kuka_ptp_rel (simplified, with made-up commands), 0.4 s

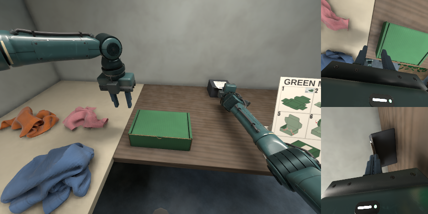R joints 55 21 -32 43 -22 -21 150, 801 -362 83, 96 -23 -17, -17 3 -98, 0. L joints 114 28 -112 82 110 -79 43, 541 143 160, 8 -2 -100, -10 -100 1, 40. Torso joints 310. Base. Head 0 36. Camera 118 0 454, 81 0 -59, 0 -100 0

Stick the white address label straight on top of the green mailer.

R: PTP_REL {A1 -5.48, A2 6.34, A3 0.74, A4 19.82, A5 9.57, A6 -11.88, A7 -6.97}
R: GRIP(0.0)
L: PTP_REL {A1 -0.01, A2 -0.03, A3 0.01, A4 -0.08, A5 0.02, A6 -0.03, A7 -0.05}
